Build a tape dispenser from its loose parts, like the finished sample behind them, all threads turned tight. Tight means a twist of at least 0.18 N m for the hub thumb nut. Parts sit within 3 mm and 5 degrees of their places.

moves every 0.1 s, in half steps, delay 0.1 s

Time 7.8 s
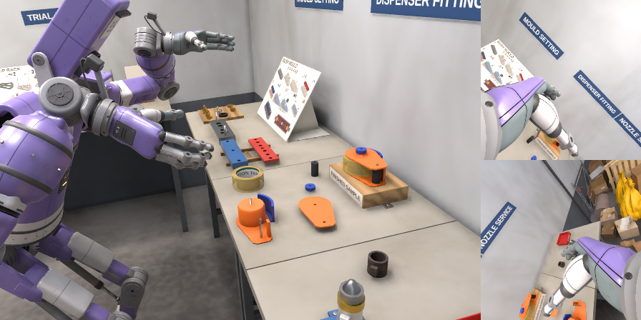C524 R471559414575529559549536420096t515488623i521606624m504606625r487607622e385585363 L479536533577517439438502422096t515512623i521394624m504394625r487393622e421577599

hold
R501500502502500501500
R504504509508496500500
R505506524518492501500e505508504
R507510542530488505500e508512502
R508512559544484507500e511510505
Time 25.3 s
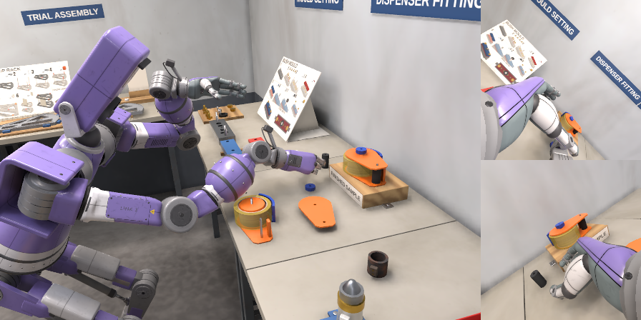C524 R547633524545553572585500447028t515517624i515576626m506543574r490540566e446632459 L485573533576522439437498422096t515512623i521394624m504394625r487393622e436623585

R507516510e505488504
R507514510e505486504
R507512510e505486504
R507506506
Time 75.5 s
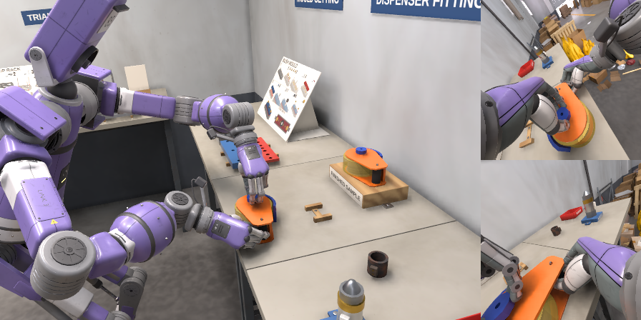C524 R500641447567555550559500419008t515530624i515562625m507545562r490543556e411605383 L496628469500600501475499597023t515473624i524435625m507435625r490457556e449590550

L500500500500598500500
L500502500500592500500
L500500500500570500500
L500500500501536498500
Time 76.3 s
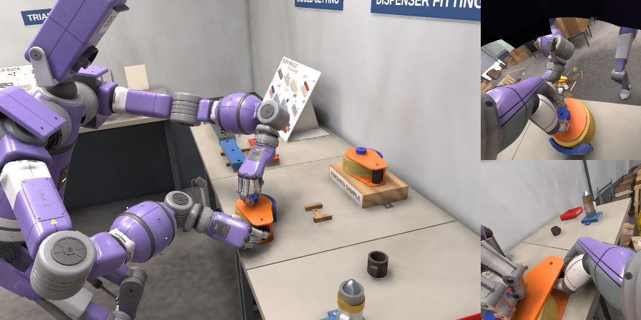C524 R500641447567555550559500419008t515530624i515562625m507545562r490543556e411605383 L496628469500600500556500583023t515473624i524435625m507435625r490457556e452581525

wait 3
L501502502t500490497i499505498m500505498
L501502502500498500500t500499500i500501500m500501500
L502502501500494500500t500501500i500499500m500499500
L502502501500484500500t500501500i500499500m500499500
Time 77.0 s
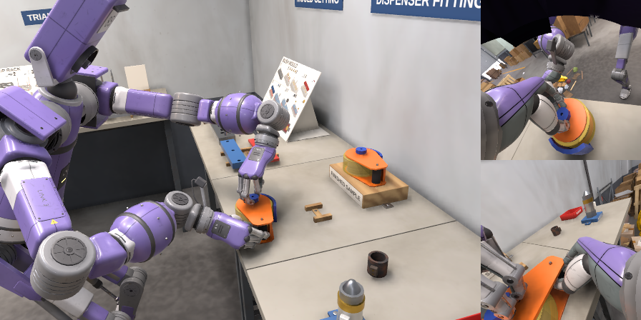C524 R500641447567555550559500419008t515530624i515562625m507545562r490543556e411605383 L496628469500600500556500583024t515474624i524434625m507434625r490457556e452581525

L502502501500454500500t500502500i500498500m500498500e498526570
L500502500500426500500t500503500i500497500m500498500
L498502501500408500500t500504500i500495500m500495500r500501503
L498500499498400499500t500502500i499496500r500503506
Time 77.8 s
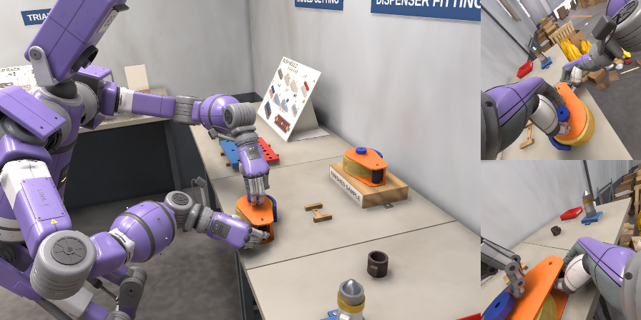C524 R500641447567555550559500420008t515530624i515562625m507545562r490543556e411605383 L496628469500600501459499591035t515478624i524428625m507428626r490460563e448591552

L501498498498390499500
L501500498498390499500
L501498498500388500500e508502429
L500500500502390501500
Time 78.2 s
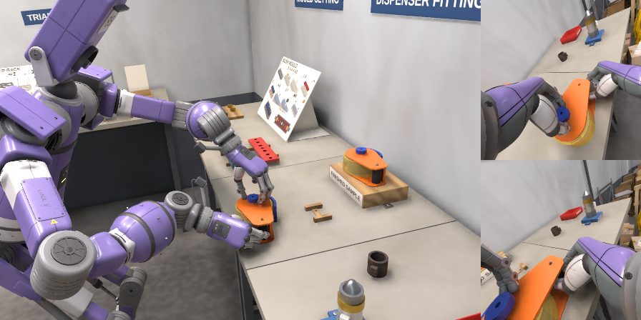C524 R500641446567555550559500419008t515530624i515562625m507545562r490543556e411605383 L496628469500600500407500537034t515478624i524429625m507429626r490460566e447595548

L500500500502406501500
L500502500502448501500
Le503492484
L499500502
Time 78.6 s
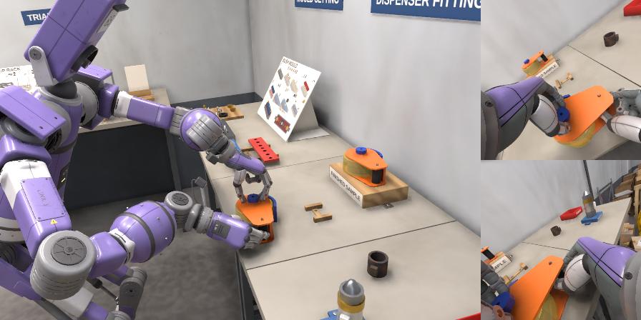C524 R500641446567555550559500419008t515530624i515562625m507545562r490543556e411605383 L496628469500600499403500477034t515478624i524429625m507429626r490460566e448595534

L500498500500500500500
hold
L500500500t500495500i500505500m500506500
hold
L500500500500502500500t500495500i500505500m500506500
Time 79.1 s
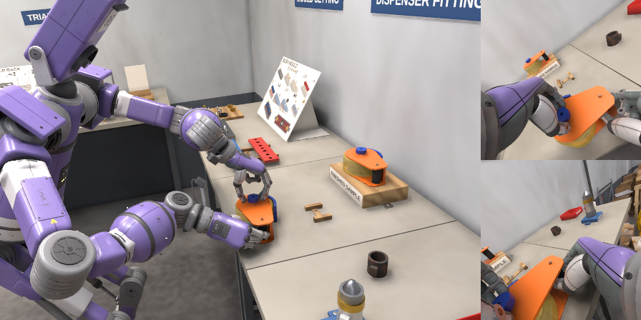C524 R500641446567555550559500419008t515530624i515562625m507545562r490543556e411605383 L496628469500600500403500476033t515477624i524430625m507430626r490460566e449594534

L500500500500504500500t500500499i500505500m500506500
L500500500500508500500i500503500m500501499
L500502500500516500500t500492498i499503499m499504498r500500499
L500502500500536500500t501483496i499504498m499505497r500500497
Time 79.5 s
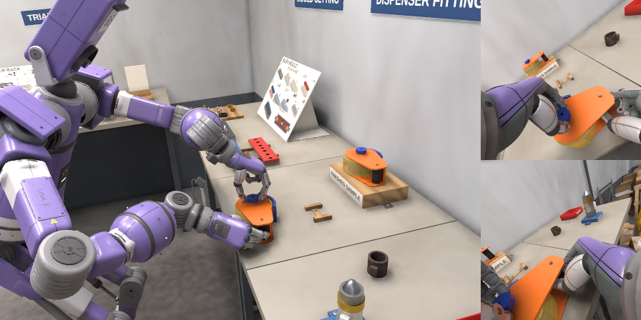C524 R500641446567555550559500419008t515530624i515562625m507545562r490543556e411605383 L497628469500600500402500479026t515476624i524435626m507435626r490460566e449594535

L500500500500570500500t501478495i499507498m499508497
L500500500500596500500t501481495i499508498m500508497r500500497
L499500502500606500500i499509497r500500497e496486576
L500500500499608502500i499510497
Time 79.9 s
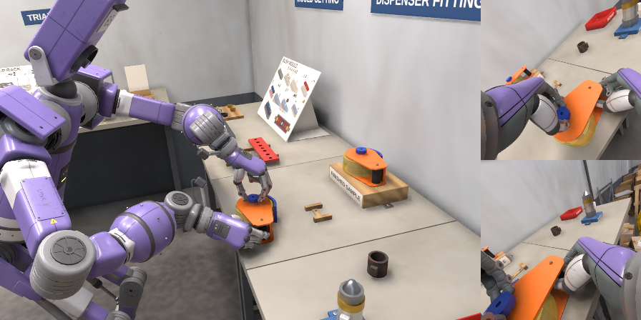C524 R500641446567555550559500419008t515530624i515562625m507545562r490543556e411605383 L496628469500600500403500523023t516472624i524434625m506435625r490460563e448594545

L500500500499608502500t500483495r500500497
L500500500498608501500
L500500500498606499500r500499497
L502500501498604499500
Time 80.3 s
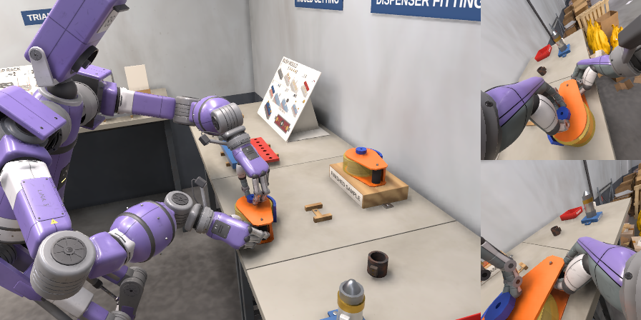C524 R500641446567555550559500419008t515530624i515562625m507545562r490543556e411605383 L496628469500600501445499584023t515472624i524434625m506435625r490460559e448591553

L502500501500604500500
L500500500500606500500r500499498
L500500500500596500500
L500500500500586500500
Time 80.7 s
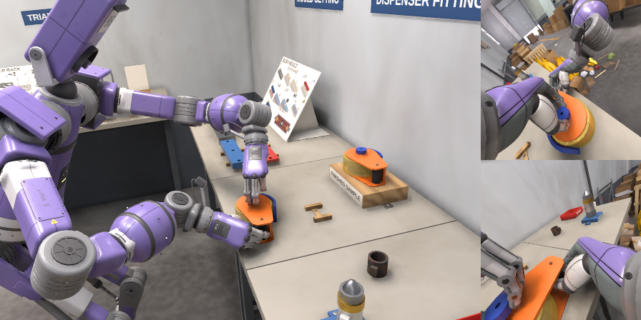C524 R500641447567555550559500419008t515530624i515561625m507545562r490543556e411605383 L497628469500600500516500599023t515472624i524434625m506435625r490459557e451588542

L500500500500562500500
L500500500500532500500
hold
hold
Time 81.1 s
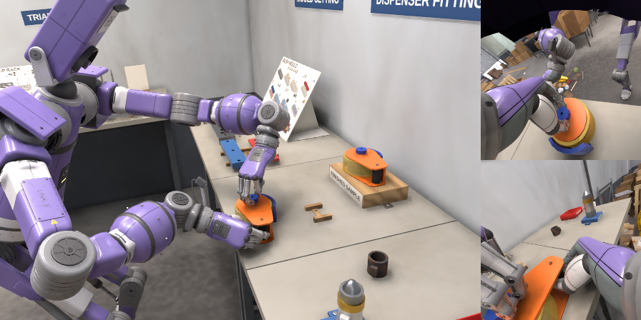C524 R500641446567555550559500419008t515530624i515562625m507545562r490543556e411605383 L496628469499600499556501583023t515472624i524434625m506435625r490458556e452581525

hold
L500500500501498498500t501486496i498508498m500507497r500499500
L499500502500496500500t500495499i499503499m500503499
L499500502500492500500t500501500i500499500m500499500r500501500
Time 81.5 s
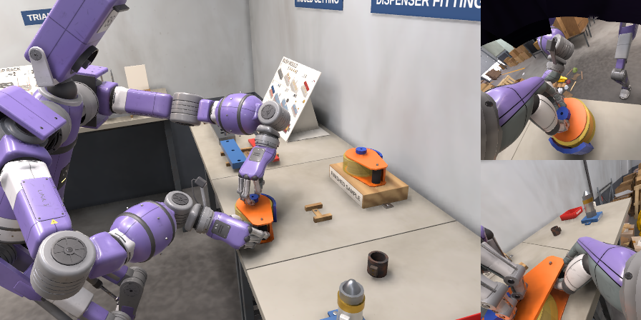C524 R500641446567555550559500419008t515530624i515562625m507545562r490543556e411605383 L497628469500600500557500582023t515472624i524434625m506435625r490458556e452581525

L500500500500482500500t500501500m500499500r500501500
L502500501500454500500t500502500i500498500m500499500
L502500501500424500500t501502500i500498500m500498500e494534600
L499500502500404500500t501503500i500496500m500497500
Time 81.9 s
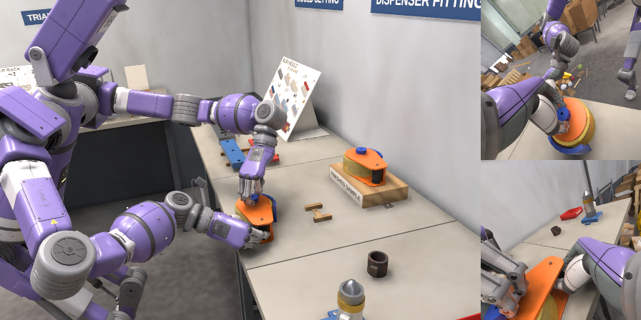C524 R500641446567555550559500419008t515530624i515562625m507545562r490543556e411605383 L497628469500600500543500590027t514475624i524432625m506433626r490458556e452584532

L498500501500396500500m500497500
L498500499498394499500t500501500
L499500498498394499500i500501500m500498500r500500501e483528543
L499500498498394499500i500501500r500501505
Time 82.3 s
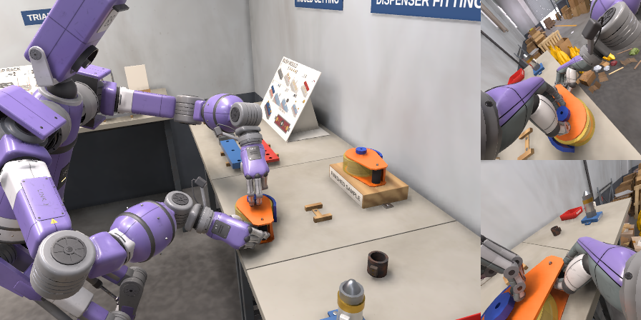C524 R500641446567555550559500419008t515530624i515562625m507545562r490543556e411605383 L497628469500600501474499597033t515477624i524429625m507430626r490458556e449589551

L501500498498390501500
L500498500498390499500t500501500i500499500r500501506
L501500498500388500500r500501505
L501500498500388500500r500500505e511500428
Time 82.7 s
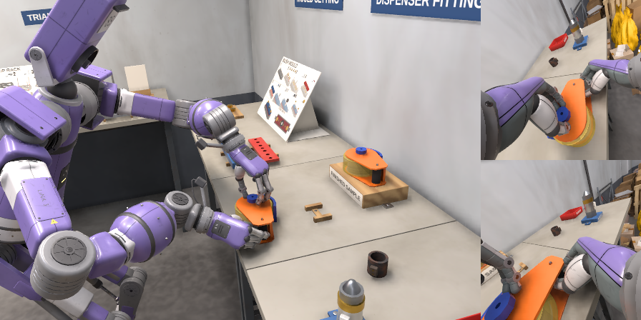C524 R500641446567555550559500419008t515530624i515562625m507545562r490543556e411605383 L496628469500600500415500553033t515477624i524429625m507428626r490459561e447594551

L502500499500388500500r500500503
L502498501502412499500
L498500499502454501500
L499500502502486501500
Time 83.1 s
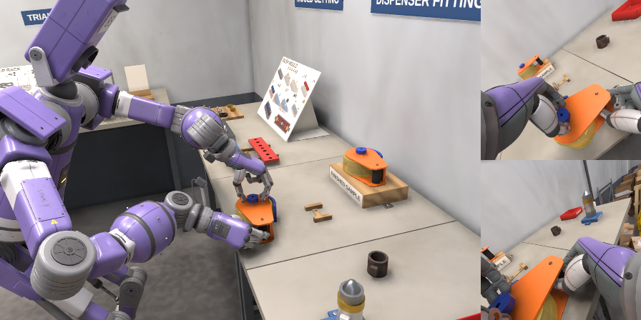C524 R500641446567555550559500419008t515530624i515562625m507545562r490543556e411605383 L497628469500600499402500482034t515478624i524428625m507428626r490460566e449595536

hold
L500500500
Lt500496500i500505500m500506499
hold
